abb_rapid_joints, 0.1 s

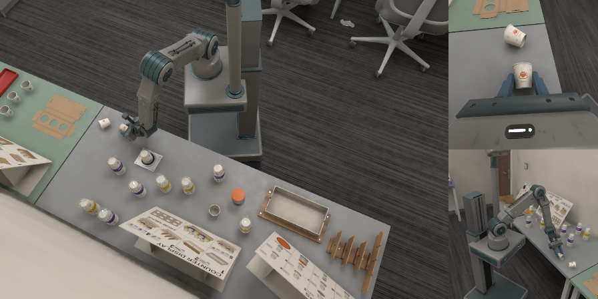R joints -64 51 -13 116 -81 39 -20, 470 272 24, 67 -35 -66, -46 -89 1, 39. Torso joints 520. Base. Camera -50 1038 1443, 2 -41 -91, -100 3 -4
MoveAbsJ [-64.0,51.5,-12.7,115.9,-81.2,39.2,-20.1], vmax, fine, tool0;
g_MoveTo 39.1;
Set_torso [519.8];
Set_base [0.0,0.0,0.0];

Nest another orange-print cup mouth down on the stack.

MoveAbsJ [-63.9,50.7,-12.6,116.1,-80.9,39.2,-20.8], vmax, fine, tool0;
g_MoveTo 38.5;
Set_base [0.1,0.0,0.0];
